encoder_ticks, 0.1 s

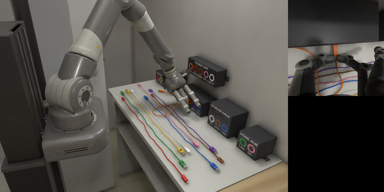R joints -49 41 -15 103 -35 35 136, 592 275 38, 36 -21 -91, 6 -97 24, 1, tips 0 -14 157, 30 116 163, 0 11 159, -30 116 164. Torso joints 703. Camera 123 -699 648, 22 85 -47, 97 -25 0
1490,2512,1881,3223,1645,2448,3593,1,0,-14,157,30,116,163,0,11,159,-30,116,164,703

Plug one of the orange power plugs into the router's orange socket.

1488,2511,1878,3225,1645,2447,3597,17,0,-22,158,30,124,157,0,19,160,-30,124,157,703
